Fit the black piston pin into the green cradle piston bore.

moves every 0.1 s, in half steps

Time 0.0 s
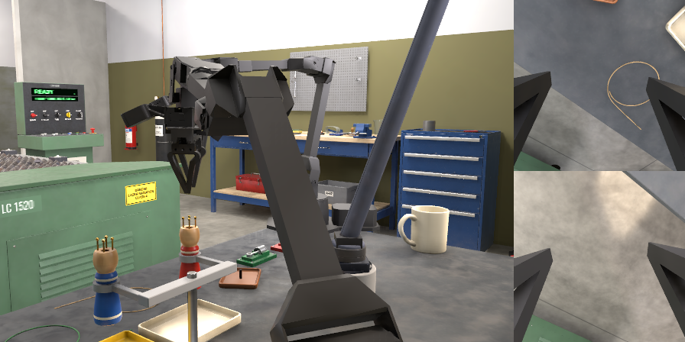C508 R463531547502600501493501400066 L468538462501600498493498400066

R498490498499500504497 L500474500506500503500
R499492494498502502500 L495472493
R504496485498506502497 L490468481
R509502471498514502500 L475454459
R515506454498520502497 L457438433
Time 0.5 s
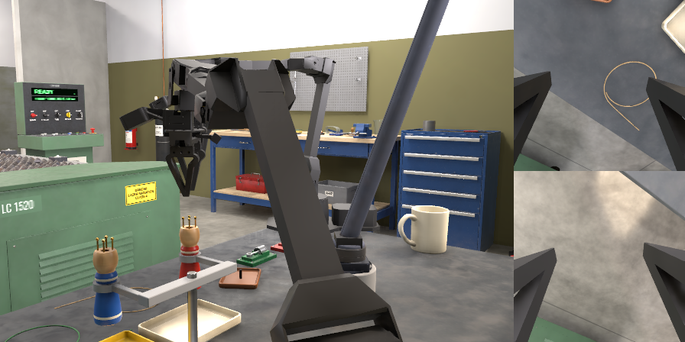C508 R464532545501600501488501401057 L467538459501600497492497400066

R522512437500526502500 L442430406508498503500
R527514422500532502497 L432426389
R529516410498538502500 L438430389
R529512404497540504497 L448436404
R528512402497542504500 L465446428
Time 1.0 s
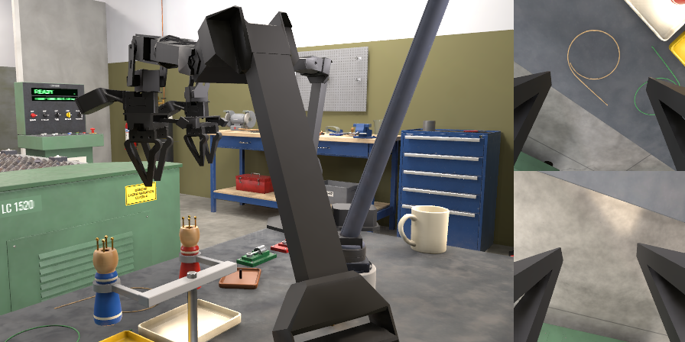C508 R468535531501600500465501406051 L456531441502600497493498400066

R530512402496540502497 L478454450
R530512400496540502500 L488460469
R530510400497540504497
R530512400495542505500
R528512400495542505497
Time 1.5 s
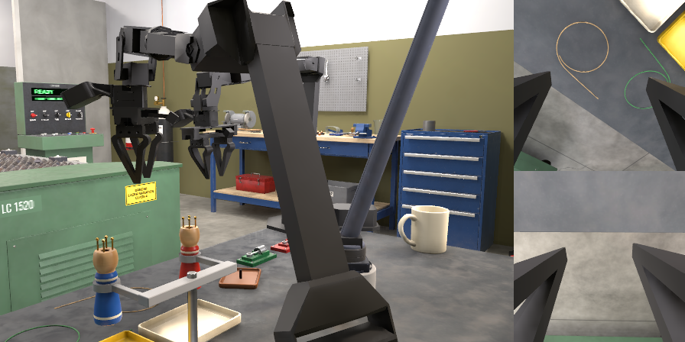C508 R476540512501600500435501424042 L454529436502600498493498400066

R528514400495542505500
R528516398496542502497
R530518398496542502500
R530520396496542502497
R530522398495542505500
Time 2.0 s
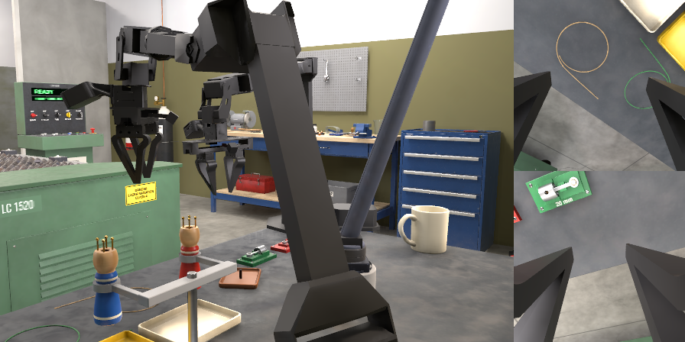C508 R482546493501600501414501448036 L454529436502600498493498400066

R530524400495540505497
R529528404495540505500
R527530406494542503497
R525536410494542503500
R526544414494542503497
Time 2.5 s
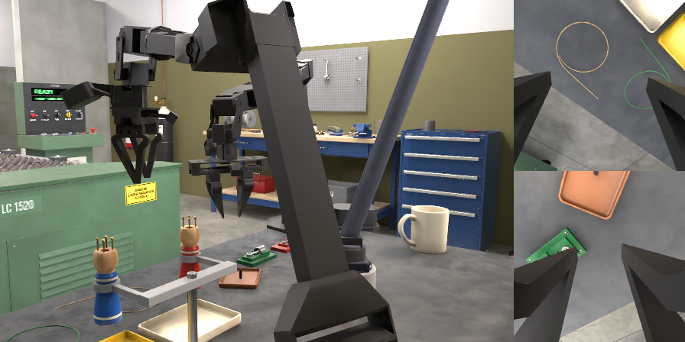C508 R487554478500600501403500474030 L454529436502600498493498400066

R523550423495540505500
R520552433495538505500
R516550450496532502500
R512546468498526502500
R508536481498520502500
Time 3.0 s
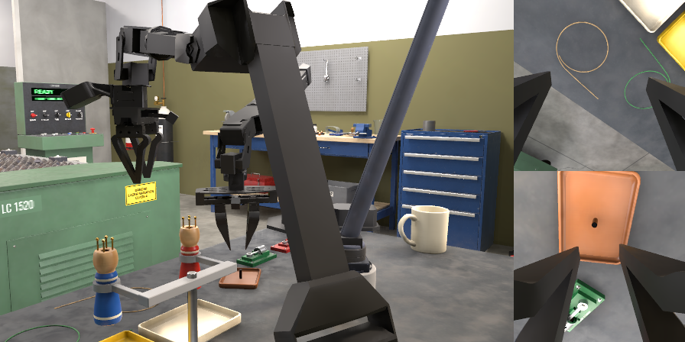C508 R491568468499600502400499501027 L454529436502600498493498400066

R504522485496514502500
R505510491
R505502493498504500500
hold
hold
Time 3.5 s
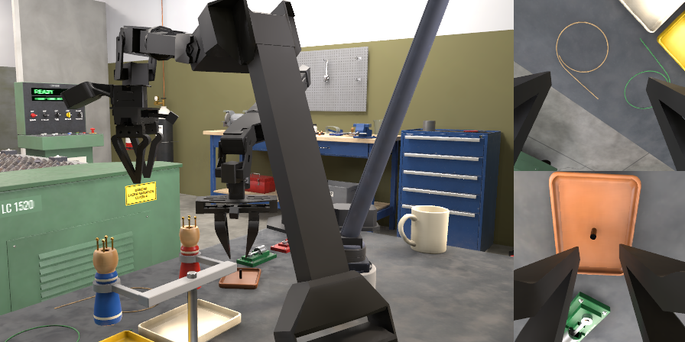C508 R491571467499600501400499506027 L454529436502600498493498400066

hold
hold
R505498493496500502489
R507504493
R509512491494498503500
R511514491494498503500
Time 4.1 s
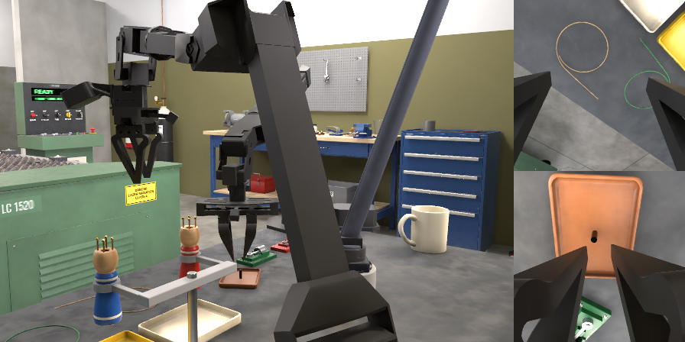C508 R491573467498600501400498507016 L454529436502600498493498400066

R509516491
R507514493496500502500
R505512495
R503508496
hold
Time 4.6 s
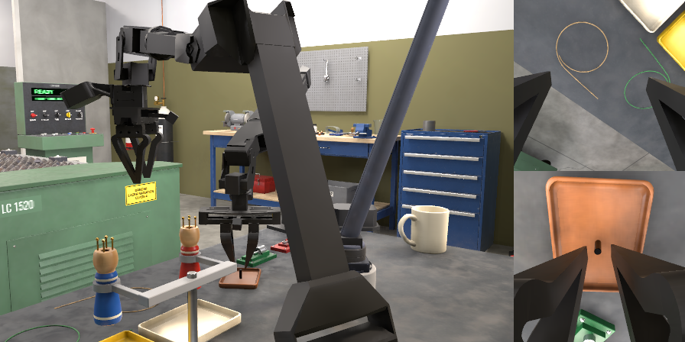C508 R492576467498600499400498506016 L454529436502600498493498400066

hold
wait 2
R501488492
R500484486496500502500
R500484486
R500484484
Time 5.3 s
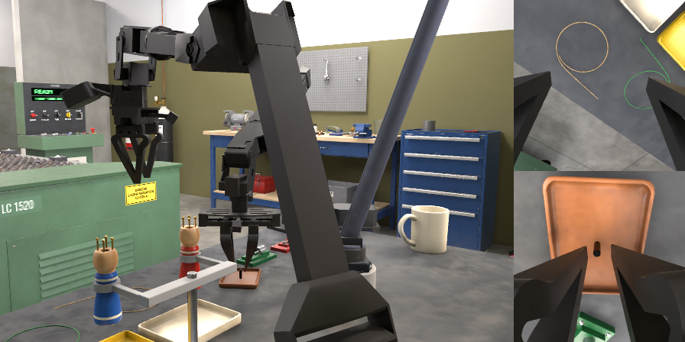C508 R492577467497600500400497507016 L454529436502600498493498400066

R500486486
hold
hold
R503484490494498501500
R505482491
R507484493
R507486495496496500500
R505486493
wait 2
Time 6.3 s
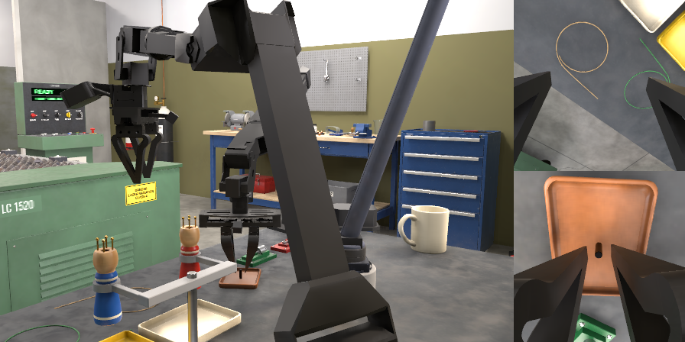C508 R492578467498600499400498506016 L454529436502600498493498400066

R501482492496498500496
R499480490494500501484
R497478490
R497478488494500503500
hold
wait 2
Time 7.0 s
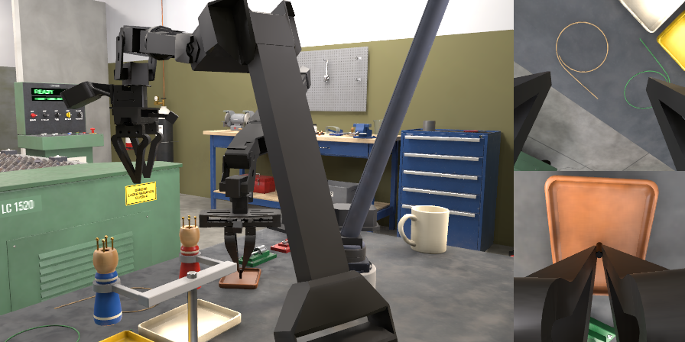C508 R492578467498600499400498506004 L454529436502600498493498400066

R496462486492500503500
R497446488
R500428502
R506412519492500501500
R512408547
R520416578
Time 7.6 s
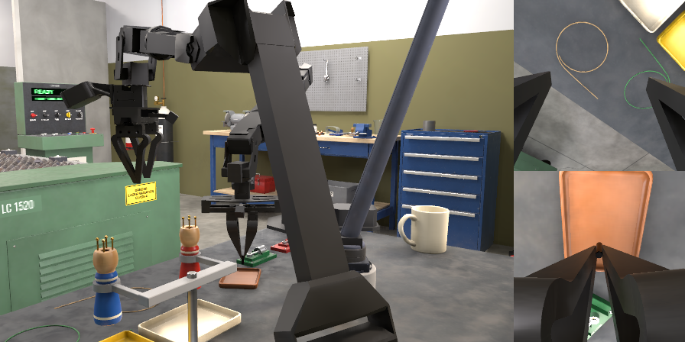C508 R493571469498600499400498506004 L454529436502600498493498400066

R520432598
R522448610494500503500
R524466610
R525482604
R518496584
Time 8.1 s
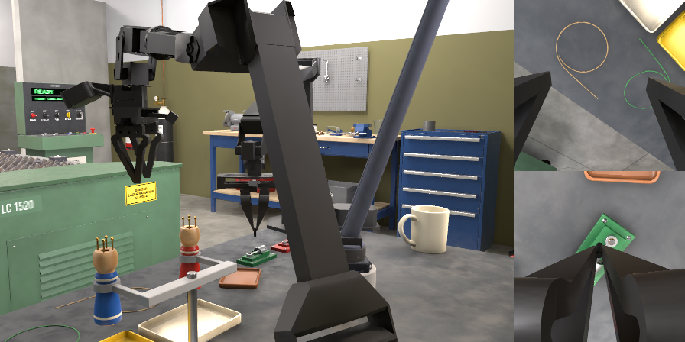C508 R499563490498600499400498506004 L454529435502600498493498400066

R512506565
R505512542
R501512524496500502500
R497506510
hold
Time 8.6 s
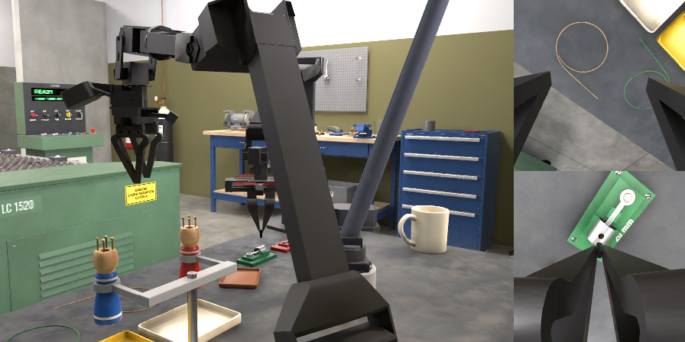C508 R502567499498600499400498506004 L454529435502600498493498400066

hold
hold
hold
R494500497
R492508497498502500500
R491512495
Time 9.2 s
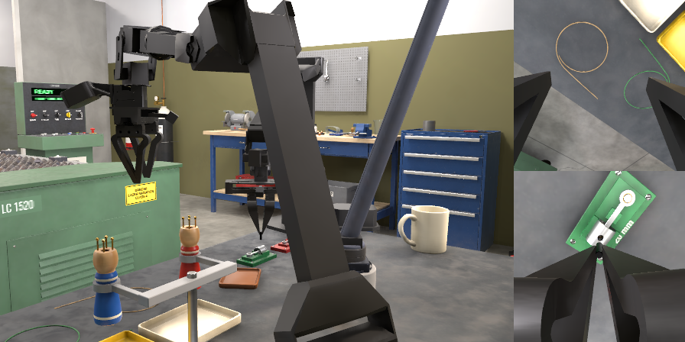C508 R502568499498600498400498506004 L454529435502600498493498400066

R492514497
R494510497
hold
hold
hold
hold
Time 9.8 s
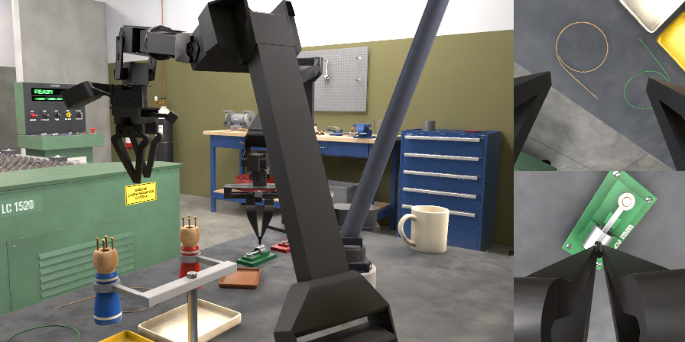C508 R501570499498600499400498506004 L454529435502600498493498400066

R497492494496500502500
R499488490
R501492490
R501498492500500500500
R501502494
R501504494502500500500
hold
R501496492
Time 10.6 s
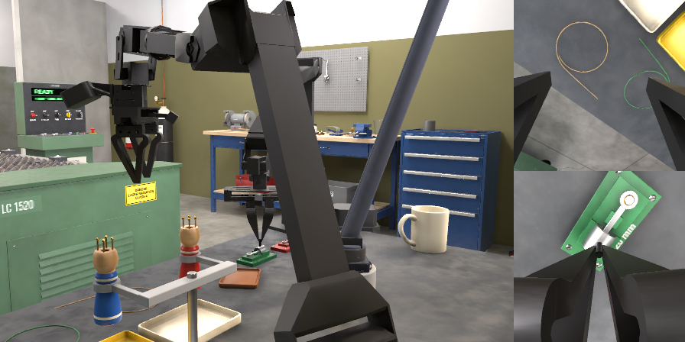C508 R501572499498600500400498506004 L454529435502600498493498400066

hold
hold
R497494492
R497494492498500500500
R497496492
R497498494
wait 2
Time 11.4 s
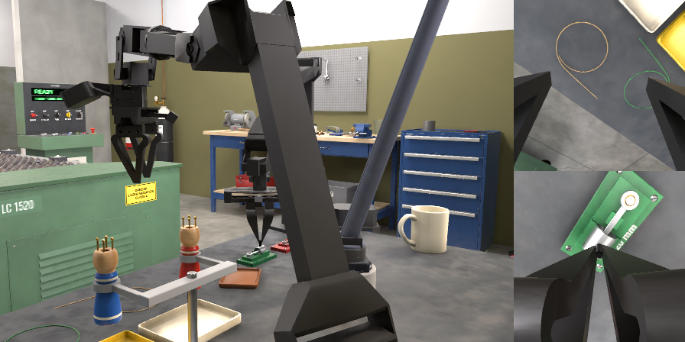C508 R501573499499600501400499506004 L454529435502600498493498400066

hold
hold
hold
R497498494
R498502496
R498506496
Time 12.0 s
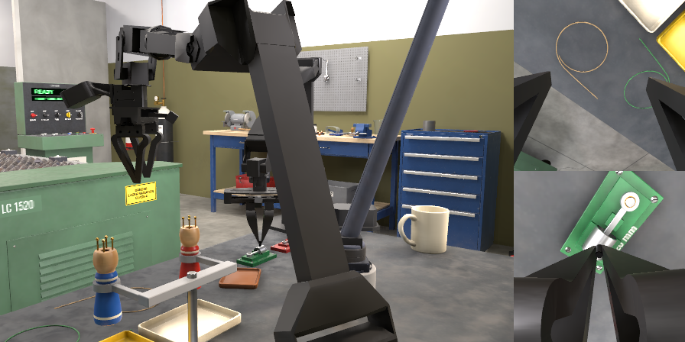C508 R501573499499600501400498506004 L454529435502600498493498400066

R498508498
hold
hold
hold
hold
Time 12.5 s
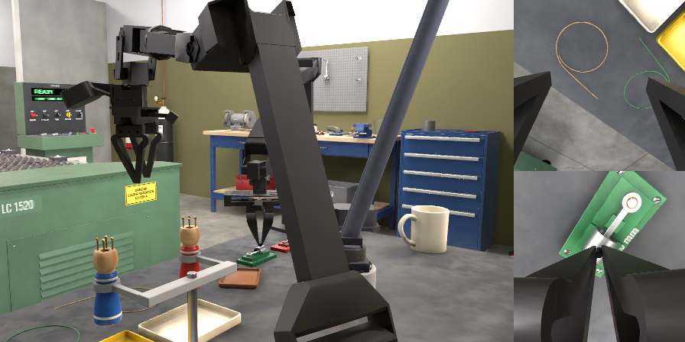C508 R501574499499600501400499506004 L454529435502600498493498400066

hold
hold
R498498498498500500516
hold
hold
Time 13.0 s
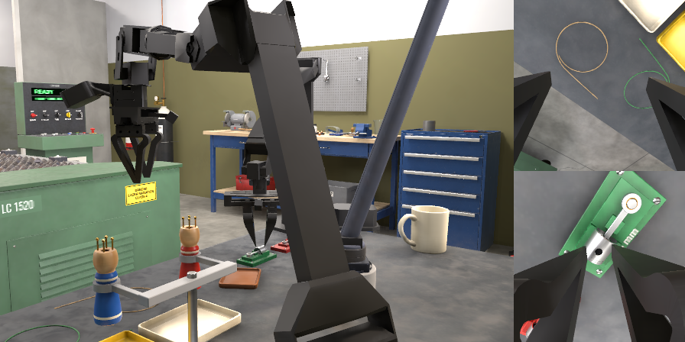C508 R501574499499600501400499506017 L454529435502600498493498400066

hold
R498496498
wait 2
R495472491496500502510
R492444485492500503520
R492406483490500503500
R494376483
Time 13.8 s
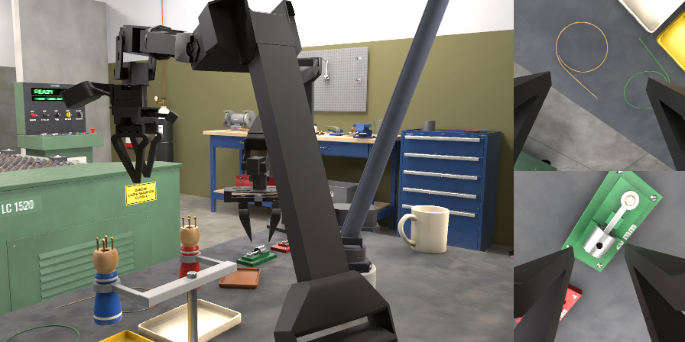C508 R501572499499600501400499506035 L454529435502600498493498400066

R496372486
R497382488
R497406490492498503500
R499428490
R499450490
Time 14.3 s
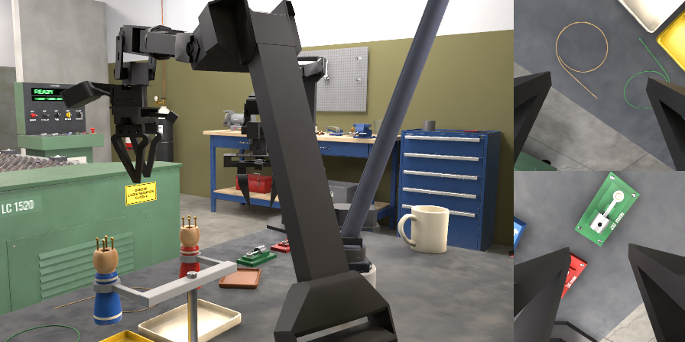C508 R501553498498600500400498506040 L454529435502600498493498400066

hold
hold
hold
hold
hold
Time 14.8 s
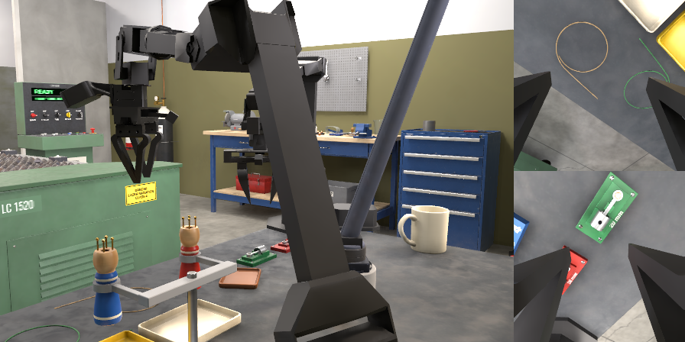C508 R501551498498600500400498506040 L454529435502600498493498400066

hold
hold
hold
hold
hold
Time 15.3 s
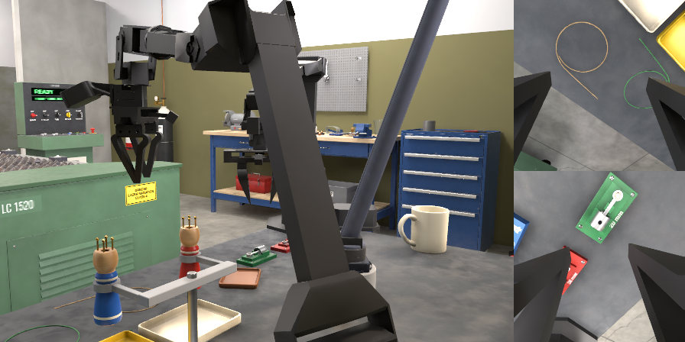C508 R501551498498600500400498506040 L454529435502600498493498400066

done
